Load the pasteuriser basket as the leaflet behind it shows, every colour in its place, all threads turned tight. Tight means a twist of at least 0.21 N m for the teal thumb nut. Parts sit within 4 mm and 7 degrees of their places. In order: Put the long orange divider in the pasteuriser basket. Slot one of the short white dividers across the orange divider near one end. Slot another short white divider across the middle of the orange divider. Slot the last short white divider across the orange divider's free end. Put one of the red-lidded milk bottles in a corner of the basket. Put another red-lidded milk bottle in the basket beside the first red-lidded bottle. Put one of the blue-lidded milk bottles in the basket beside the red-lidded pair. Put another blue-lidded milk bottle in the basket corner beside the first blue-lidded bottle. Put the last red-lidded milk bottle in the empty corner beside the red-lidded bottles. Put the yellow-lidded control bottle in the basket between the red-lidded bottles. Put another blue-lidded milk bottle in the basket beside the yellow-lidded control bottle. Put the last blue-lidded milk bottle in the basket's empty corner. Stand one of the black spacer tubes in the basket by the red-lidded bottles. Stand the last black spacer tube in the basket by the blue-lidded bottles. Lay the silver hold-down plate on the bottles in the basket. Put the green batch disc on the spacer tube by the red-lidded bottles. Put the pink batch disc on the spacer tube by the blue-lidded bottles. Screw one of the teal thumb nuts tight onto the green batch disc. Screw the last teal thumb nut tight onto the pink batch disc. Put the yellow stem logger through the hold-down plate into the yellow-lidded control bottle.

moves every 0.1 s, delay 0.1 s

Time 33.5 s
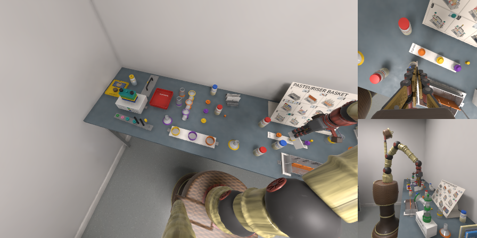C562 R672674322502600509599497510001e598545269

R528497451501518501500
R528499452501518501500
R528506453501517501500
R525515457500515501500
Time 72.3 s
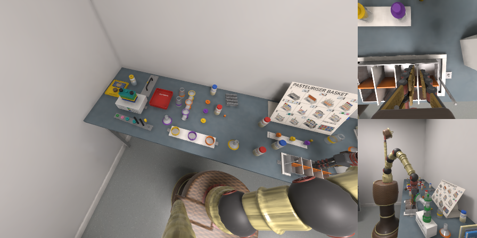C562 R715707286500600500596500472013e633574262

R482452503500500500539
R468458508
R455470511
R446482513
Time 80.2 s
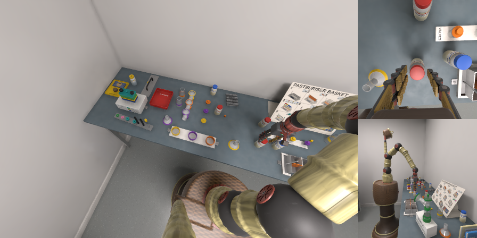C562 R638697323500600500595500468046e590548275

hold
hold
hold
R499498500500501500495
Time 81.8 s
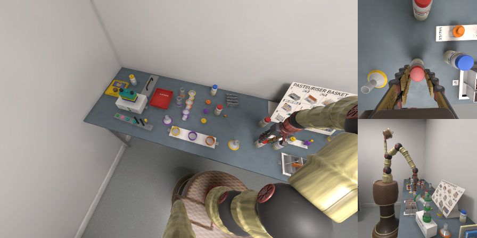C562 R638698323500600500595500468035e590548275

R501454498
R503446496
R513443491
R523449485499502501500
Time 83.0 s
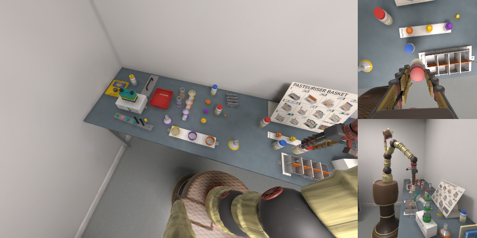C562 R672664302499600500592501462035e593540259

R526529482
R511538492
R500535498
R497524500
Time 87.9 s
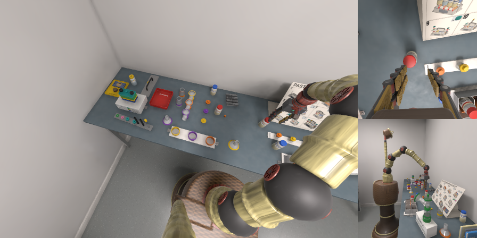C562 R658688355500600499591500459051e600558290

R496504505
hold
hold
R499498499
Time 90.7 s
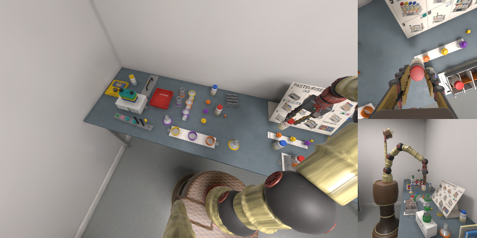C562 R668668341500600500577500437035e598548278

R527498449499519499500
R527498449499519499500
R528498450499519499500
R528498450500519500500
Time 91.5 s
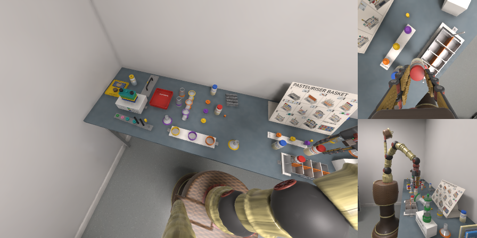C562 R691668300499600501533501406035e607548262

R508530483499506499500
R501532495
R499523500
R498510500
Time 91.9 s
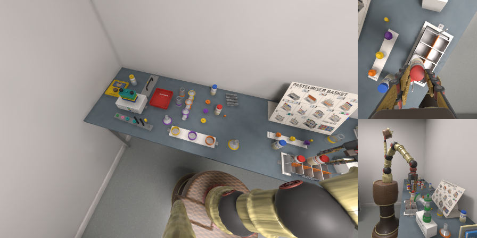C562 R697678291500600500521500402035e613552260

R497502499501500500500
hold
hold
R499501500
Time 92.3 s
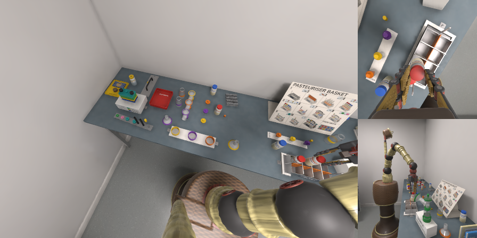C562 R696681291500600500522500402035e614553260

R498504500
R498510499
R498514499
R499517499
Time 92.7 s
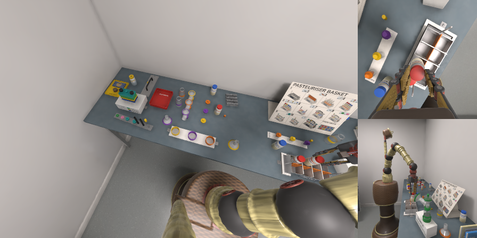C562 R696685291500600500522500402035e616555261

R499518500
R498519500
R498519499
R498514499
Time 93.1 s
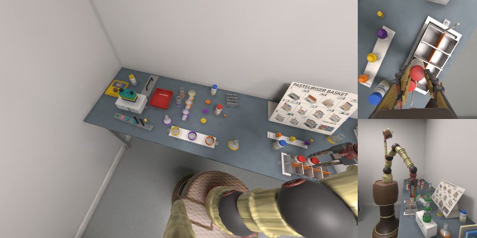C562 R696692291500600500522500402035e618558262

R499508499
R499503500
hold
hold
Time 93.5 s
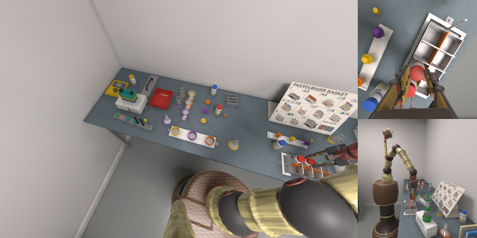C562 R696697291500600500522500402035e620560263

R499500499500500500510
hold
hold
hold
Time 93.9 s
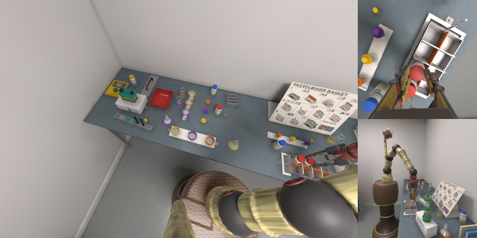C562 R697697291500600500522500402037e621561263

hold
R498497499
hold
hold
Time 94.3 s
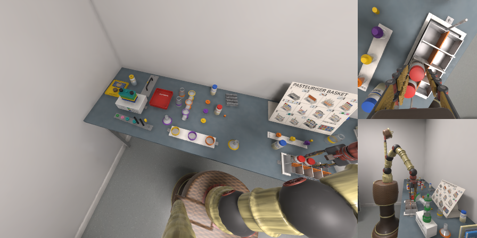C562 R696698291500600500522500402045e620561263

hold
R499486500
R497473501
R487463509
R475464518500500500507
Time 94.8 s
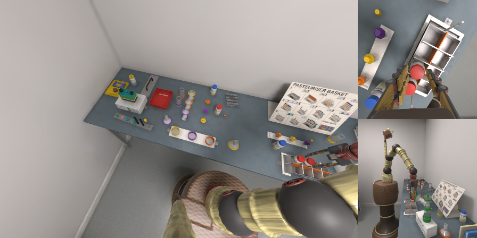C562 R695691291500600500522500402045e616556262

R464475528
R457490533
R454501535
R456503535
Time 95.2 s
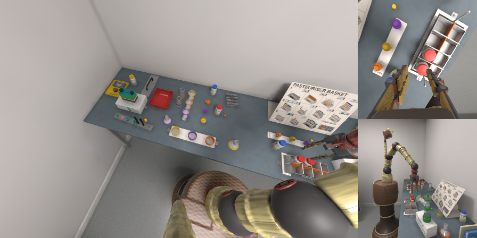C562 R684683301501600500522500402047e608551265

R459506532
R464510526
R475511518
R485510511
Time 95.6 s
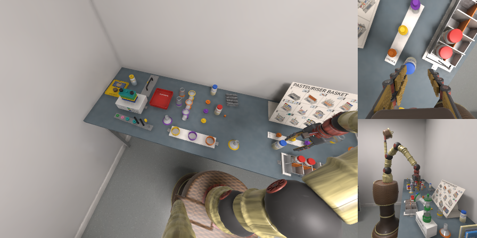C562 R668686314500600499522499402052e601549270

R493506504
hold
hold
hold
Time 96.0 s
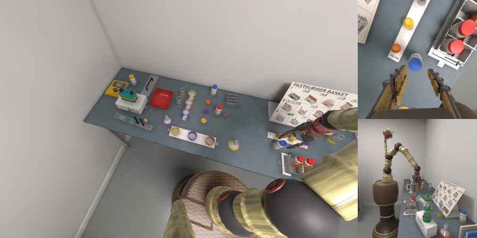C562 R664690317500600500522500402052e600550272

R503503503
R507508505
R508513505
R505514503501500499479
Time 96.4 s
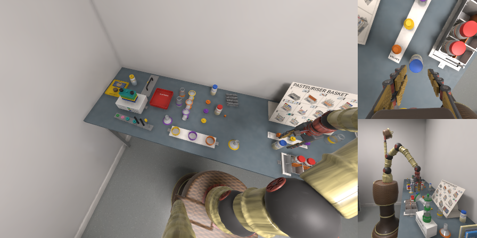C562 R666691319500600500522500402052e603551273

R501513500
R499510499
R499505499
hold
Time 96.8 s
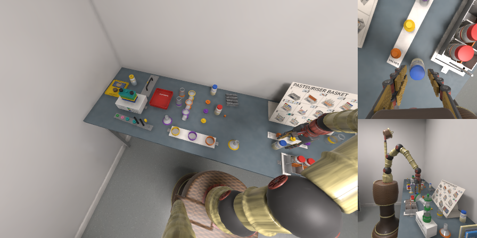C562 R667697319500600501522500402052e605555275

hold
hold
hold
hold
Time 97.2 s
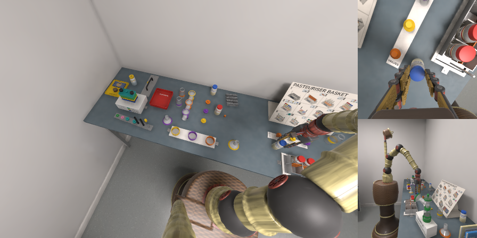C562 R667698319501600501522500402036e605555275

R499487499500500500495
R499473499
R501457498
R503449495
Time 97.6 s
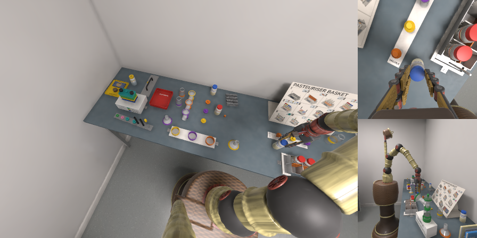C562 R667694319500600501522500402035e603553273

R511448489
R521452483499499501500
R531464476
R539476471499499500500
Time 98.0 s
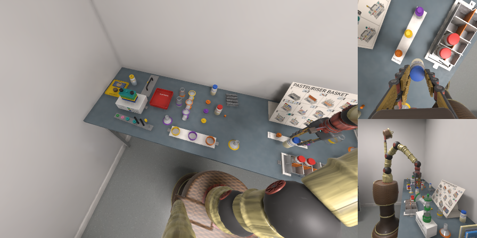C562 R672674315500600501522501402035e599545267

R542488467500499499500
R542494465500499499500
R542496465500499499500
R542498466
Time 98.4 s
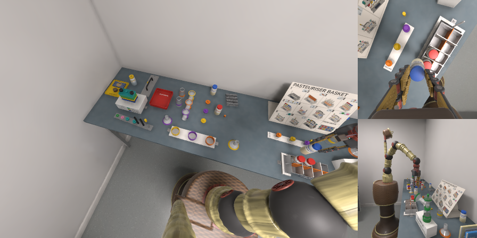C562 R690668301499600501524501403035e608548262

R542501466499499499500
R539505468
R526517478500499499500
R511529490
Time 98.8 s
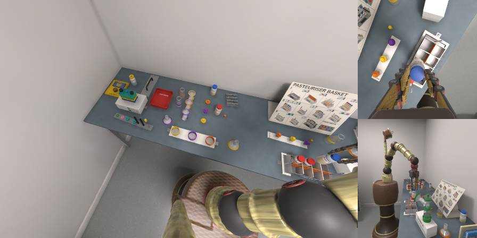C562 R706669290500600500525500403035e616553259

R500530498
R498521500
R497509500
R498502499500500500500
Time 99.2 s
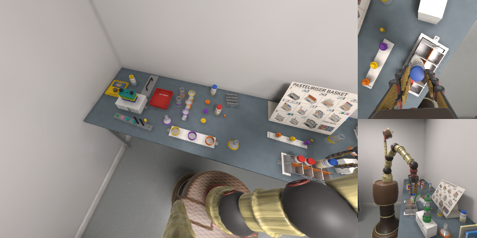C562 R709680287500600500525500403035e621558259

hold
hold
R499501499
R499505499
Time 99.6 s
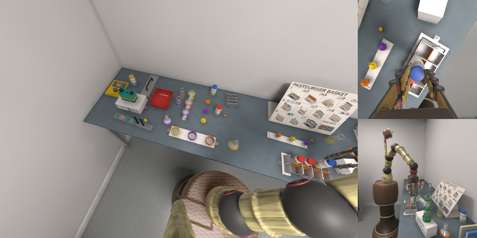C562 R709682287500600500525500403035e622559259

R499510499
R499513499
R499516499
R498518499
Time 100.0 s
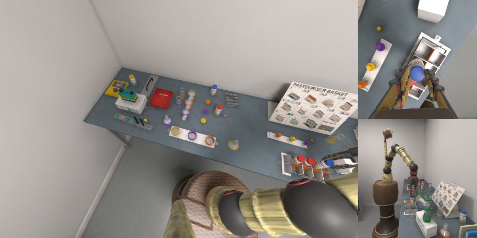C562 R709686287500600500525500403035e623561260

R498520500
R498519500
R499515500
R499510499
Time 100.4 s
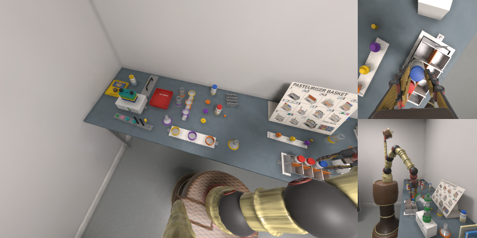C562 R709695287500600500525500403035e626565261

R498504499
hold
hold
R499498500500500500500
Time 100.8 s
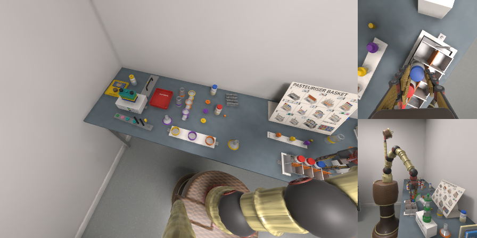C562 R709697287500600500525500403035e628566261

hold
hold
hold
R499498499500500500510
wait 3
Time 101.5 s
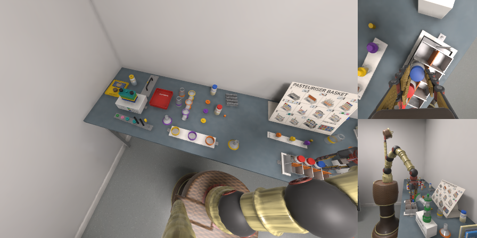C562 R709697287500600500525500403035e627566261

hold
hold
hold
hold
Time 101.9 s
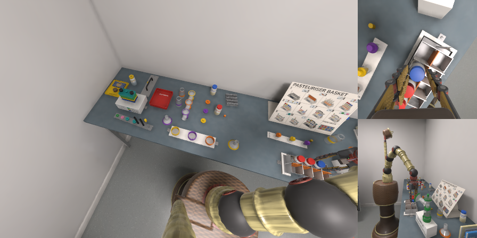C562 R709697287500600500525500403045e627566261

R498488499
R495478501500500500507
R486474512
R474480524
R466487536
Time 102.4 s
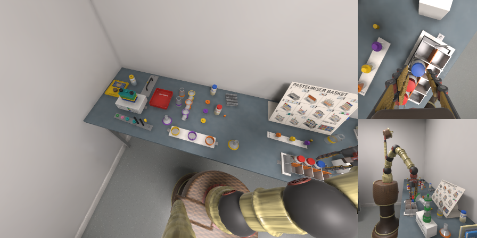C562 R707691289500600500525500403045e624562261

R462494540
R460498542
R460499541
R459498541
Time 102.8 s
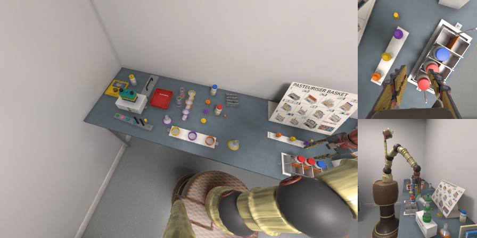C562 R693688304501600500525499403052e616557268

R459498541
R459498541
R460498541
R460498541501501501500
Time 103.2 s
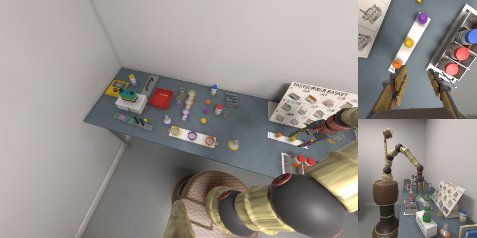C562 R677688322501600500525499403052e607554275

R460498542
R460499541
R460498541
R460498541
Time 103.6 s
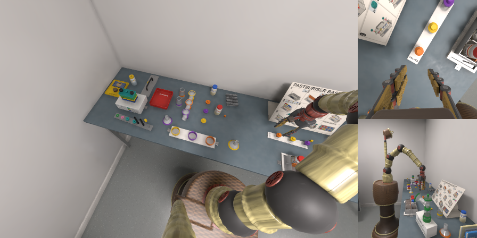C562 R661688339500600500524500403052e600554282

R459498542
R459499542
R460498542
R460498541501501500500
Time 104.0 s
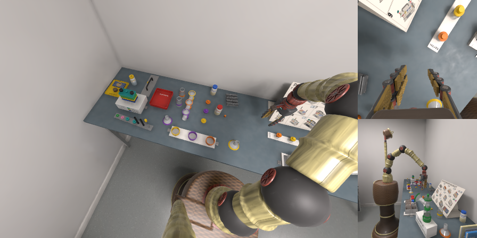C562 R645688356500600500524500403052e593554290

R460498541
R460498541
R460498541
R460499541
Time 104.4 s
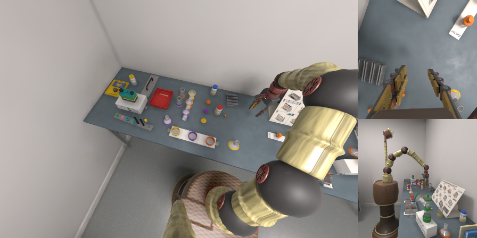C562 R629688373501600500524500403052e586557298

R461499541
R461498542
R461498541
R461498541
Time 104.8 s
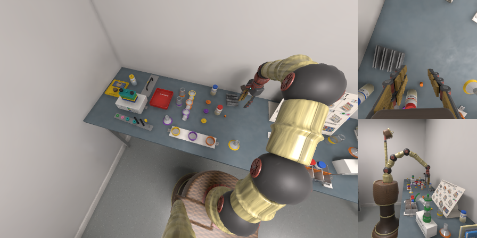C562 R613688390501600500524500403052e580561307

R461498541
R461499541
R461498541500501500500
R462498540
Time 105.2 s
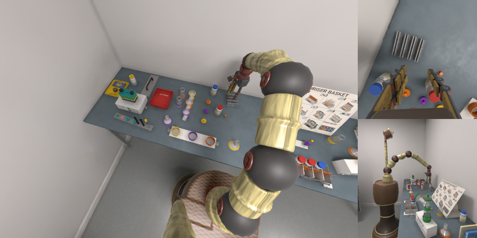C562 R596688408501600500524500403052e573568317

R463498540
R466499536
R469499531
R478501522
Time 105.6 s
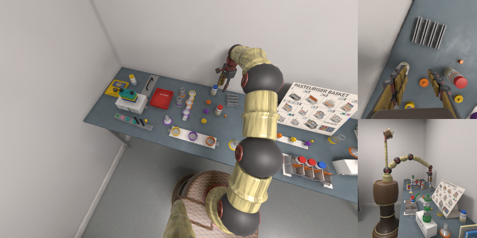C562 R581688424501600499523499403052e566578327

R487503514
R495503505501500501500
hold
hold
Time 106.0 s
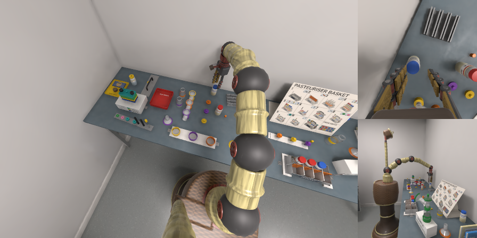C562 R574690431501600499523499403052e563584331

hold
hold
hold
R502498498
hold
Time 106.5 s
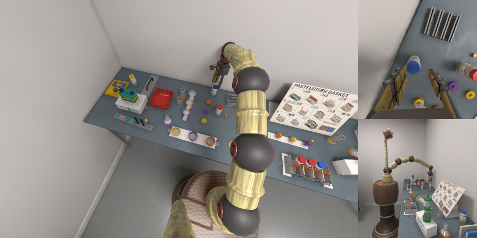C562 R574690431500600500523500403052e563584332

R502498497
hold
hold
hold
R501503504
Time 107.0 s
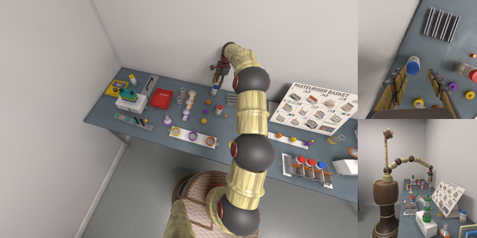C562 R575690431500600500523500403052e563584331

R501508508501500500500
R501514508
R501514504501500500479
R500513500
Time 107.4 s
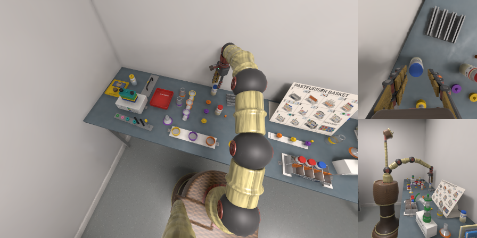C562 R575693434500600500523500403052e563588334

R500509499
R500505498
hold
hold
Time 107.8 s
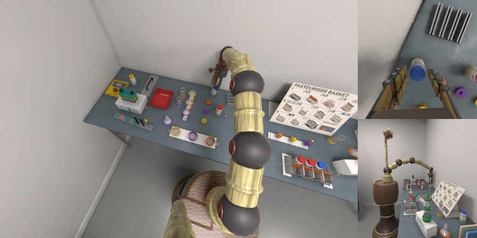C562 R575698434500600501523500403050e563591335

hold
hold
hold
R501485498500500500495
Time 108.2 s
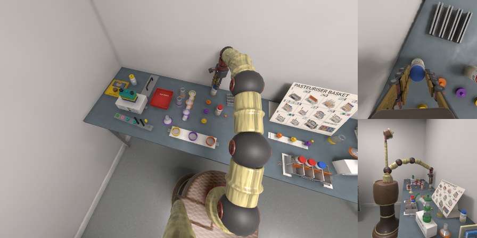C562 R575698434500600501523501403035e563591335

R501471498
R503453497
R506446491
R514445484
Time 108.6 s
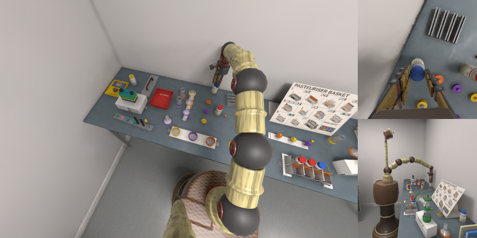C562 R575686433500600501523501403035e564582330

R523452475
R532465467
R538477461
R540489457
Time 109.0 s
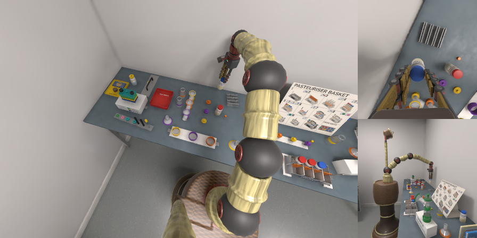C562 R584670425500600501523501403035e567571323

R541494457
R541497456
R541496456499501500500
R541496456
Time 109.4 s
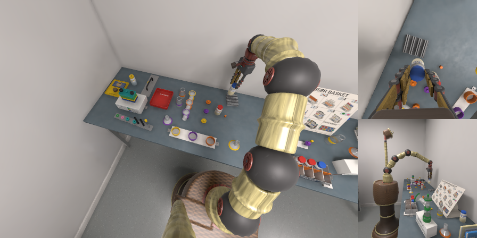C562 R600668409500600501523501403035e573561312

R541497457
R541497456
R541497456
R541496456
